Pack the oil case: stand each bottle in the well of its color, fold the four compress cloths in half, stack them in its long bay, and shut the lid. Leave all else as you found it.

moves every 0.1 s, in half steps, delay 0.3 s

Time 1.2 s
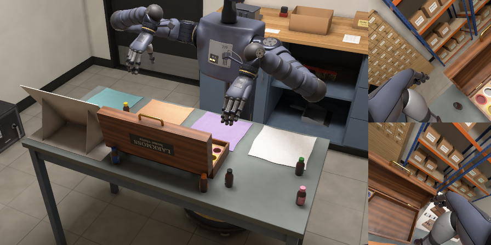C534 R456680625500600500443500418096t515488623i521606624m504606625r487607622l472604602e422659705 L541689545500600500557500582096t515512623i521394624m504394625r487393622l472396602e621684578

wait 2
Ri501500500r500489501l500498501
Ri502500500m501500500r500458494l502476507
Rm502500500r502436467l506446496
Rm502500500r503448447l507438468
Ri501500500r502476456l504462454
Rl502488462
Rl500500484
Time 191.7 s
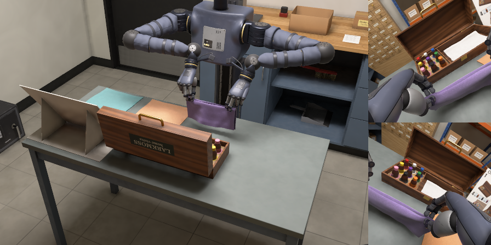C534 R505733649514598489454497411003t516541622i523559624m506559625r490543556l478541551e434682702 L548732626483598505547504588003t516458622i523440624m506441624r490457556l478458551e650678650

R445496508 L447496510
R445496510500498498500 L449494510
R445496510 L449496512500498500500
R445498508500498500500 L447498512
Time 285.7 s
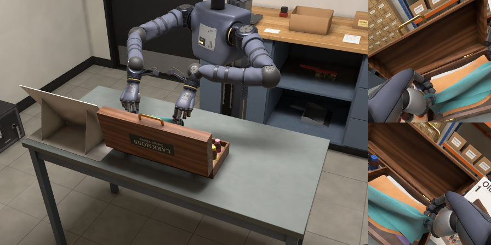C534 R443736619505600494473496404003t517541623i523559625m506557624r490543556l478542551e438686726 L490736607481598502527504596001t517458622i523441625m506442624r490457556l478458551e586689614

hold
hold
hold
hold
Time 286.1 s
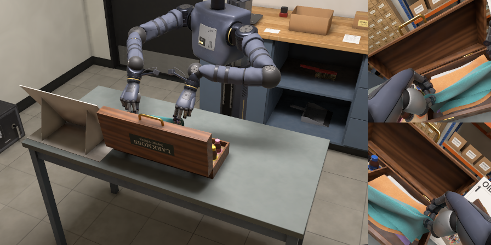C534 R443736620505600495473496404003t517541623i523559625m506557624r490543556l478542551e438686726 L490736608481598502527504596001t517458622i523441625m506442624r490457556l478458551e586689614

hold
hold
hold
hold
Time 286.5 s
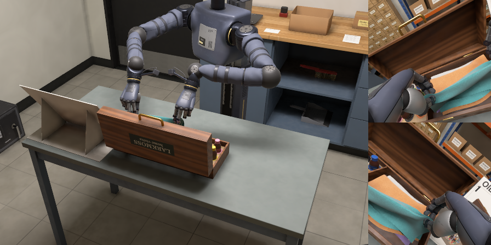C534 R443736620505600495473496404003t517541623i523559625m506557624r490543556l478542551e438686726 L490736608481598502527503596001t517458622i523441625m506442624r490457556l478458551e586689614

hold
hold
hold
hold
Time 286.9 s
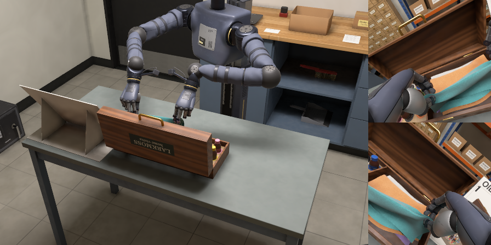C534 R443736620505600495473496404003t517541623i523559625m506557624r490543556l478542551e438686726 L490736608481598502527503596001t517458622i523441625m506442624r490457556l478458551e586689614

hold
R500498502
R500496504 L500498502
R500494504 L500496502
R500494504 L500494502
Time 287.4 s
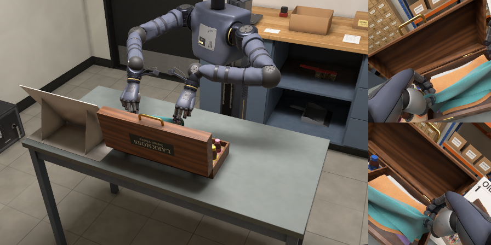C534 R443736620505600495473496404003t517541623i523559625m506557624r490543556l478542551e438686726 L490736608481598502527503596001t517458622i523441625m506442624r490457556l478458551e586689614

R500494504 L500492504
R500492504500502500500 L500492504500502500500
R502492506 L500492504
R502494506 L500494502
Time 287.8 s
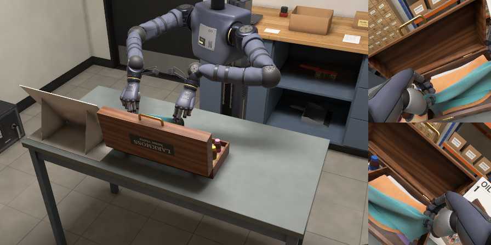C534 R443735620505600495473496404003t517541623i523559625m506557624r490543556l478542551e437686727 L490735608481598502527504596001t517458622i523441625m506442624r490457556l478458551e586689614

R500494504 L500496502
L500496502
hold
hold
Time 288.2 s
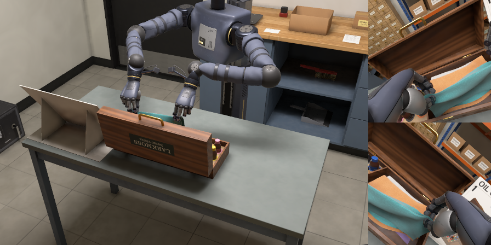C534 R443734621505600495472496404003t517541623i523559625m506557624r490543556l478542551e436685727 L490734609481598502527504596001t517458622i523441625m506442624r490457556l478458551e586688614

hold
hold
hold
hold
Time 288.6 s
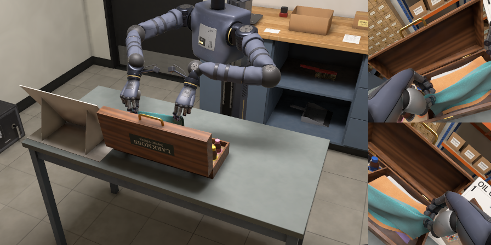C534 R443733622505600495472496404003t517541623i523559625m506557624r490543556l478542551e436684728 L490733609481598502527503596001t517458622i523441625m506442624r490457556l478458551e586688614

hold
hold
hold
hold
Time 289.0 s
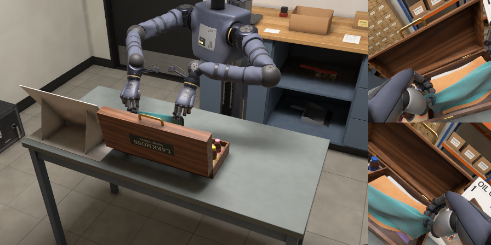C534 R443733622505600495472496404003t517541623i523559625m506557624r490543556l478542551e436684728 L490733609481598502527503596001t517458622i523441625m506442624r490457556l478458551e586688614

hold
R500498502
hold
hold
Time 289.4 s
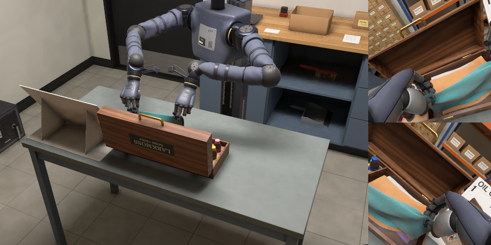C534 R443733622505600495472496404003t517541623i523559625m506557624r490543556l478542551e436684728 L490733609481598502527503596001t517458622i523441625m506442624r490457556l478458551e586688614

hold
R500500500
R500502500 L500502502
R500504502 L500504504
R500506504 L500506504
R500508504500498500500 L500508504
R500510502 L500508506500498500500
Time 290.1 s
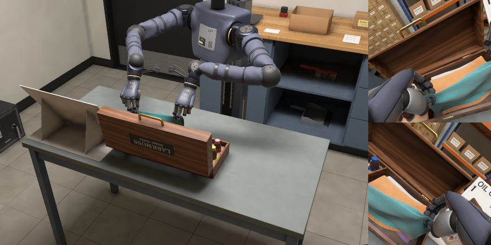C534 R443733622505600495472496404003t517541623i523559625m506557624r490543556l478542551e436684728 L490733609481598502527504596001t517458622i523441625m506442624r490457556l478458551e586688614

R498510500 L500510504
R498510500 L500510500
R498510498 L498510496
R498510494 L498510494
